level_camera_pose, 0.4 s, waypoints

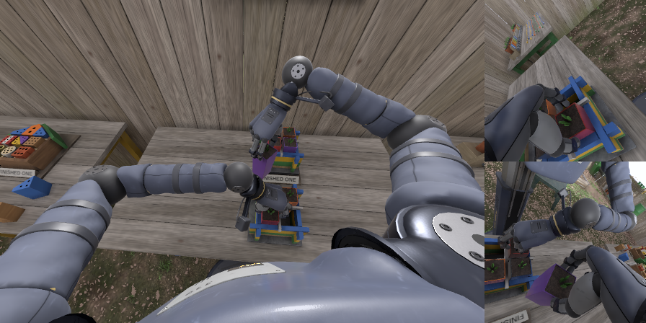R 73 396 326, 0 100 1, -70 1 -71, 51, tips 15 12 125, 24 78 125, 7 79 125, -10 42 56, -22 42 51. L 94 533 173, 0 100 1, -100 0 8, 57, tips 15 -11 124, 24 -83 125, 6 -83 125, -10 -43 56, -22 -42 51. Base. Camera 702, 0 82 58, 100 0 0
R518599331500600501430501429051t500500500i500500500m500500500r500500500l500500500 L523633293500600501400500508057t500500500i500500500m500500500r500500500l500500500 B500500500

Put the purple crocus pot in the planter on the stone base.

R536588314500600502461502408036t501518498i500491499m499491498l501499500 L508622289500600500400500508069t500506500i500494500m500494500r500502507l501503505
